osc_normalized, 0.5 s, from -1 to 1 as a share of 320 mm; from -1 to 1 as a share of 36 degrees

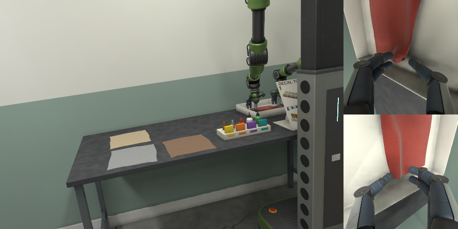R 532 -165 837, 50 0 -87, 87 0 50, 33, tips 0 -26 145, 12 25 146, -12 25 146. L 531 44 836, 50 0 -86, -86 0 -50, 33, tips 0 26 146, 12 -25 147, -12 -25 147. Base. Camera -1137 957 1331, 95 -18 -25, -22 -97 -12

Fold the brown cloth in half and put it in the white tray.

[-0.011, 0.004, 0.076, -0.005, -0.011, 0.000, 0.40, 0.000, -0.004, 0.000, 0.000, 0.006, 0.000, 0.000, 0.004, 0.000, -0.009, 0.002, 0.076, 0.004, -0.008, 0.000, 0.41, 0.000, 0.004, 0.000, 0.000, -0.003, 0.000, 0.000, -0.004, 0.000, 0.000, 0.000, 0.000]
